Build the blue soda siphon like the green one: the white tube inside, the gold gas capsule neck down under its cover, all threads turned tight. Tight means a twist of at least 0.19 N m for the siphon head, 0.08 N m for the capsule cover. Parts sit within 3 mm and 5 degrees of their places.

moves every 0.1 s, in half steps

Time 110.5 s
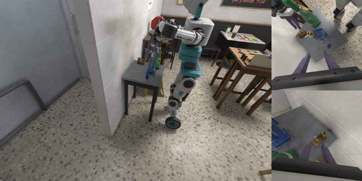C540 R541672628447581476460501592042e648608669 L544618545480593532565537433060e555550450

R501502497 L478506459534410476500e540526428
L478506457536412474500e547528429
R500500500 L478506457537412471500e550534432
L480506458538416469500e553536437
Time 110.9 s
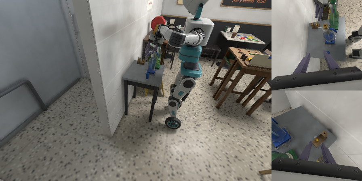C540 R542672628447581476460500592042e648608668 L539619536474587542596529500060e565557435

L481506460538422469500e556534444
L483504466533434473500e551528455
L487504473526448477500e541524464
L490502482518464484500e528514476
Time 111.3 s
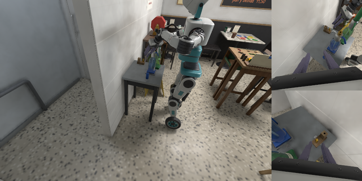C540 R542672628447581476460500592042e648608668 L536620529469582549588504548060e576563424

L494502487512478490500e519504488
L496500495505490496500
hold
L500500500500500500500
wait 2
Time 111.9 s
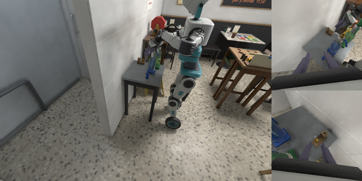C540 R542672628447581476460501592042e648608668 L535620528468581550584500554060e579564422

R492510496
R485522492
R475536489
R469544487
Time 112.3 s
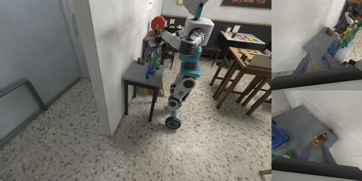C540 R539677626447581476460501592042e645611666 L535620527468581550584500554060e579564422

R469544487
R474538490
R481528492501500502500
R488518495
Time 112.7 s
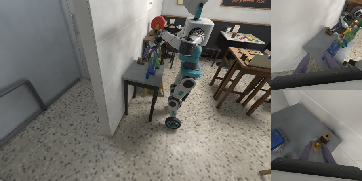C540 R533684624447581476460501592042e640616661 L535620527468581550584500554060e579564422

hold
R499502498
R499500498500500500460
R500500500500500500460
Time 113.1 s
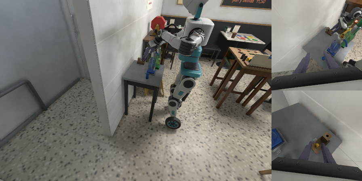C540 R532686623446581476460500592042e639617660 L535620528468581550584500554060e579564422

R500498500500500500460
R500498500500500500460
hold
hold
hold
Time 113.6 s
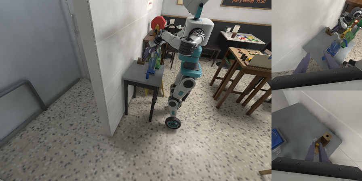C540 R532686623447581476460500592016e639617660 L535620528468581550584500554060e579564422

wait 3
R500492500
R500480500
R500460500
R500442500
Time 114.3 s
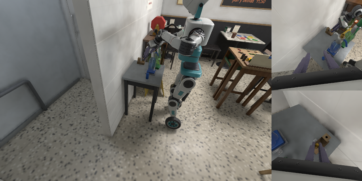C540 R532681623446581476460500592016e639615662 L535620528468581550584500554060e579564422

R501422502
R500406500
R500398500
R499398496
